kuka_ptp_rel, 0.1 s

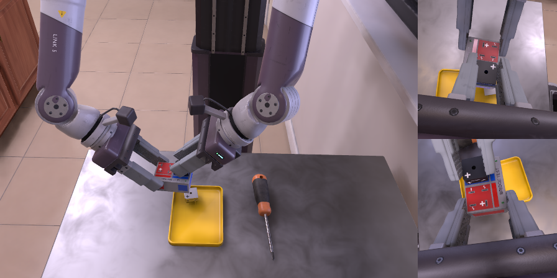R joints 11 71 31 48 -122 -58 -143, 527 -116 119, 2 72 -69, 100 -3 0, 49. L joints -12 78 2 73 73 47 38, 521 -69 145, -2 -71 -70, -100 4 0, 28. Torso joints 938. Camera 1011 16 660, -74 -5 -67, -8 100 1

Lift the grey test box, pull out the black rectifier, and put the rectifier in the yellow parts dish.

R: GRIP(39.5)
L: PTP_REL {A1 0.00, A2 -0.32, A3 0.01, A4 0.25, A5 -0.05, A6 0.01, A7 0.07}
L: GRIP(0.1)
